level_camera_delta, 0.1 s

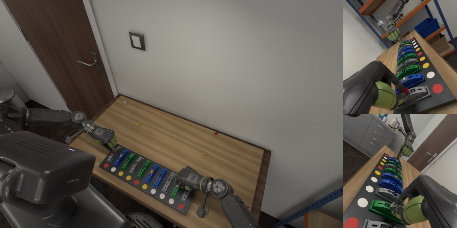R 24 811 316, -30 93 19, -77 -36 52, 0, tips 16 35 125, 16 54 126, 7 45 65, -10 42 58, -22 41 53. L -305 812 491, 32 94 -16, -88 35 33, 0, tips 16 -36 125, 16 -55 126, 6 -44 65, -10 -42 57, -22 -41 52. Base. Camera 883, -1 74 67, 100 1 0

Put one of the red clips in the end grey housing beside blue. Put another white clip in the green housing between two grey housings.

R502501499500500498501t500509497i501492497m500500500r500500500l500500500 L498500501501500502501t501491497i501509497m500500500r500500500l501500500 B500500500
